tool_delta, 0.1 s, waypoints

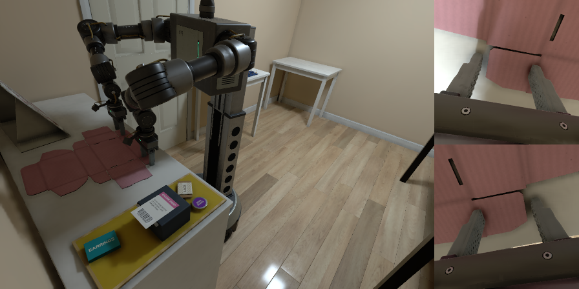R -439 593 959, 4 100 -4, -67 6 74, 60. L -245 593 745, -4 100 4, -67 -5 74, 60. Base. Camera 1407, 5 55 83, 100 -9 0

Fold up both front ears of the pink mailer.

R500491502500500500500 L499509501500500500499
